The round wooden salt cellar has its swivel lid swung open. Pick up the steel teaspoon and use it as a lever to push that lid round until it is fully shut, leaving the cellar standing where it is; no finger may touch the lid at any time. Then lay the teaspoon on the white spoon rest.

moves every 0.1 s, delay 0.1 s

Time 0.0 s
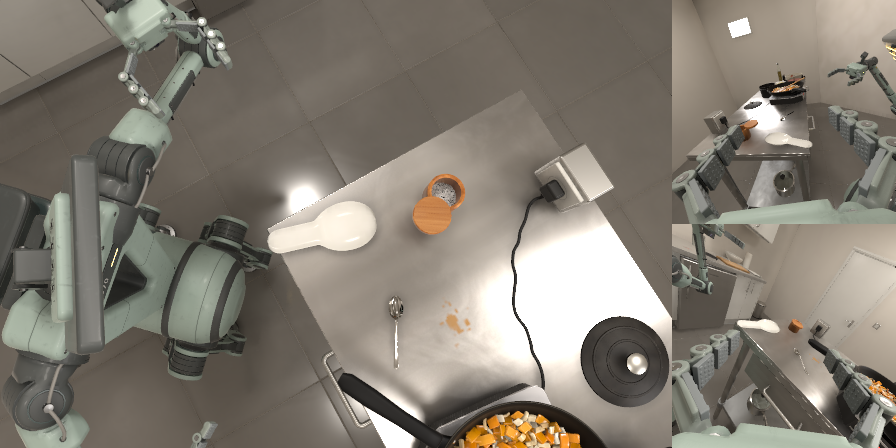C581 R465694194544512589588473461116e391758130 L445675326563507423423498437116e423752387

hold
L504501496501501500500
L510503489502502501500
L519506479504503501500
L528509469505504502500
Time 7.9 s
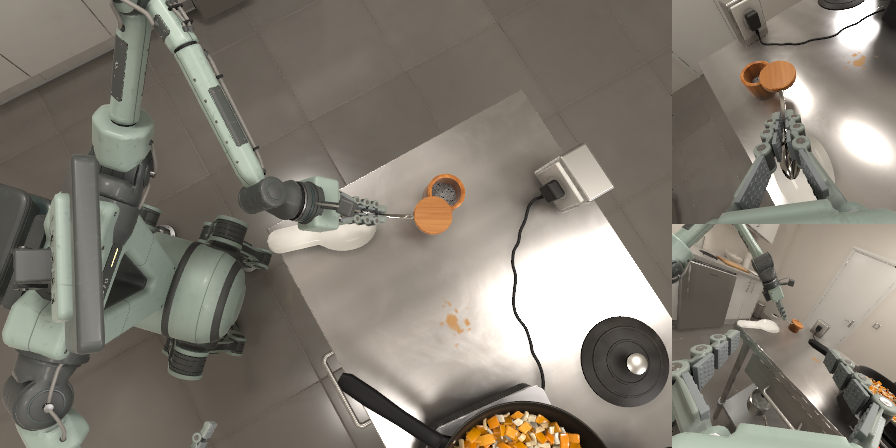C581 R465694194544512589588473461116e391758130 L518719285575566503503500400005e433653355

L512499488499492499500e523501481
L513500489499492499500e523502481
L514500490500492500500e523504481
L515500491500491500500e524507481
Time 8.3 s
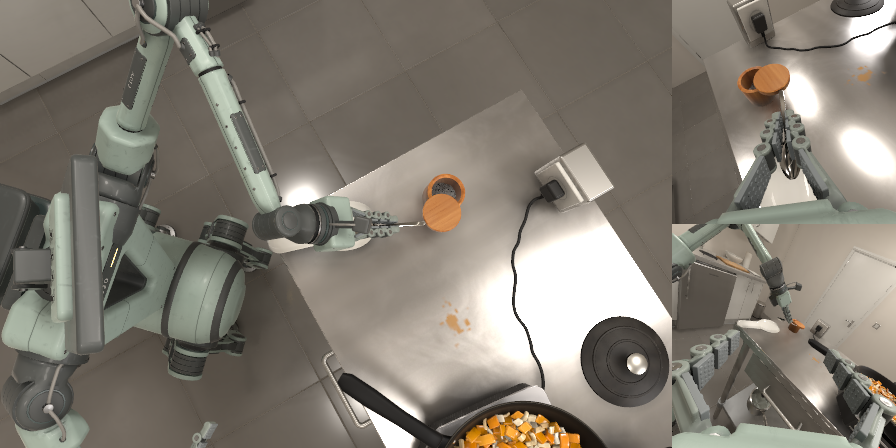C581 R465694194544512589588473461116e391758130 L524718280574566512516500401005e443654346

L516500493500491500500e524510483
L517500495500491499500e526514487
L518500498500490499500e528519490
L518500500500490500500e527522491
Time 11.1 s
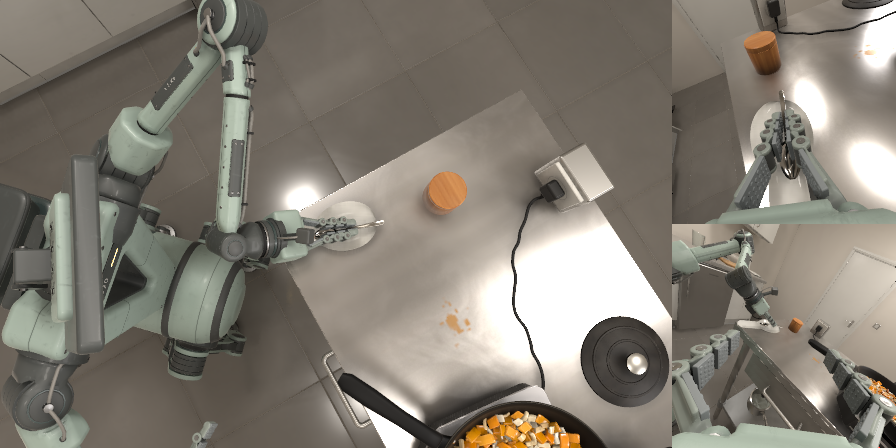C581 R465694194544512589588473461116e391758130 L503731281580556519523500403005e459672351

hold
hold
hold
L500501500500501500510
L500501500500501500509
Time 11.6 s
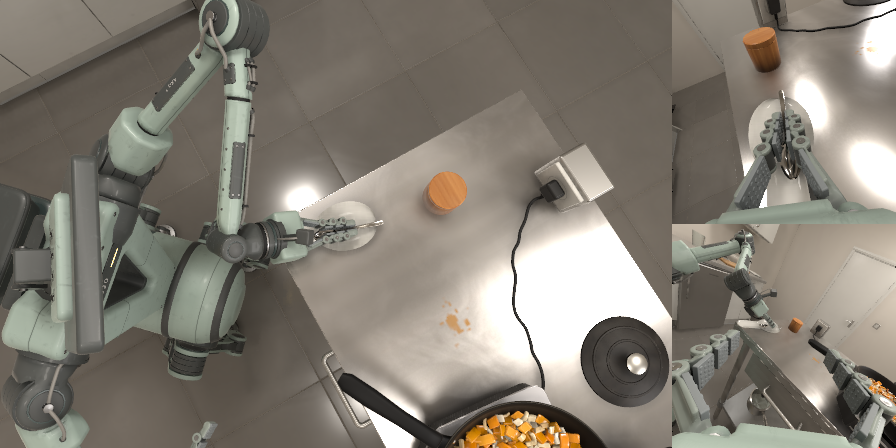C581 R465694194544512589588473461116e391758130 L503731281581556519522500403005e459672351

L500501500500500501500
hold
hold
L500500500
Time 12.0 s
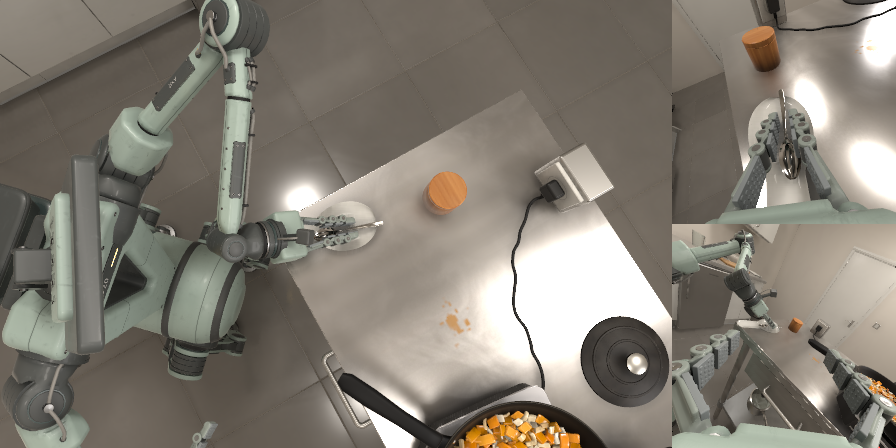C581 R465694194544512589588473461116e391758130 L503731281580556519523500403015e459672351

L500495500
L500487500
L498476500500501500518e491496508
L495466499500503500500e487495512
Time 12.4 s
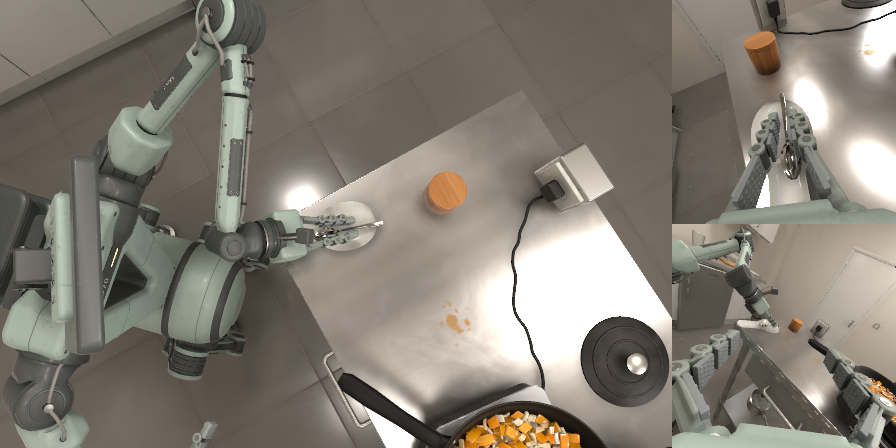C581 R465694194544512589588473461116e391758130 L503725281581556518522500402015e457671352

L491460498500506500540e483494516
L488458497500510500540e480495519
L488461497500510500540e482498518
L491467497500508500540e486498513
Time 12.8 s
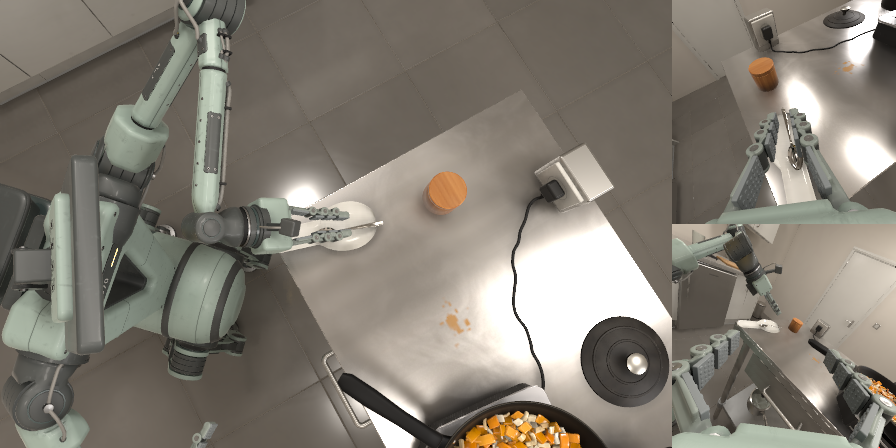C581 R465694194544512589588473461116e391758130 L498707280582557508509500400029e449669360

L494474497500506499540e491499509
L496482499500504499540
L498490500500503500540
L499496500500501500540
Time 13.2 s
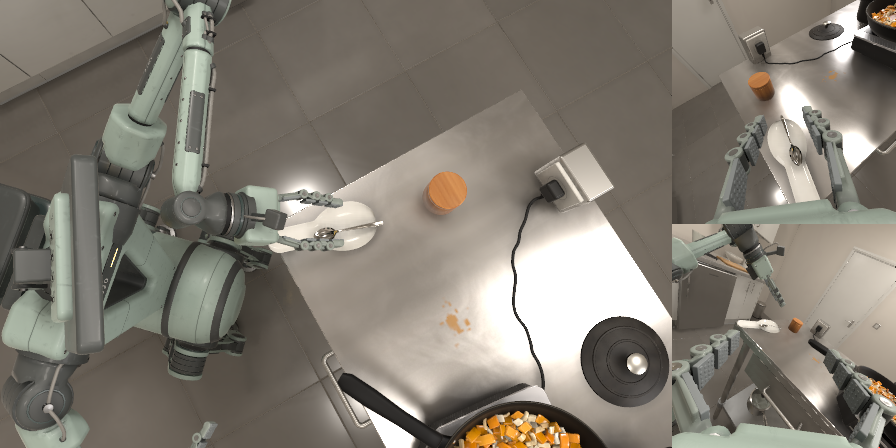C581 R465694194544512589588473461116e391758130 L496699279583556502502500400062e445669363

L500499500500500500540
L500500499500500500540
L500501500500500500530
hold
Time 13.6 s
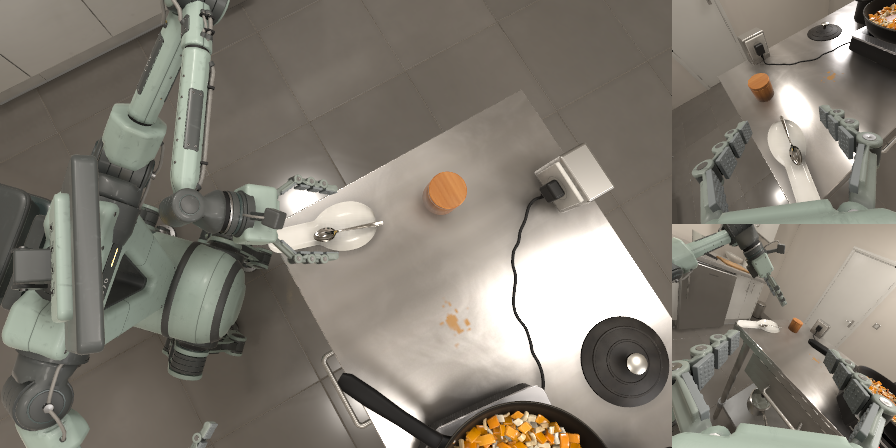C581 R465694194544512589588473461116e391758130 L496699279583556501502500400109e445669363

hold
hold
hold
hold
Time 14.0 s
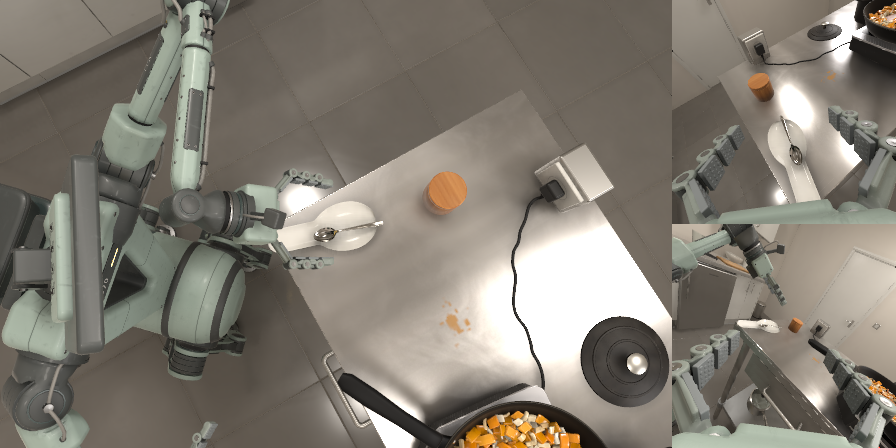C581 R465694194544512589588473461116e391758130 L496699279583556501502500400116e445669363

hold
hold
hold
hold
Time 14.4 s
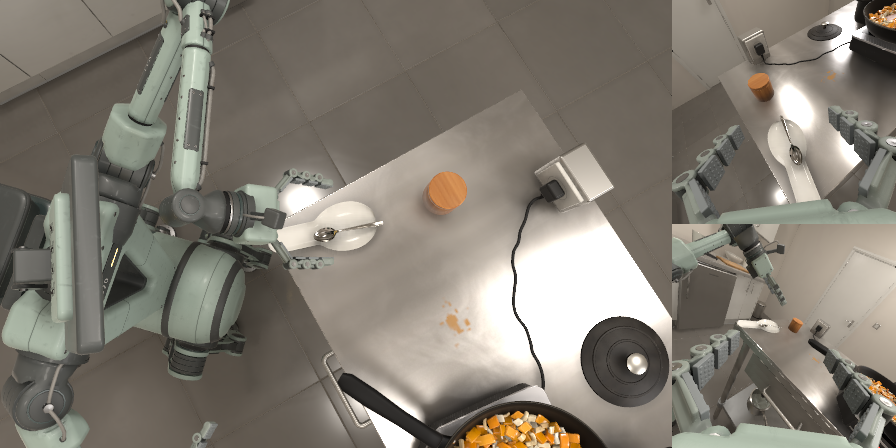C581 R465694194544512589588473461116e391758130 L496699279583556502502500400116e445669363

done
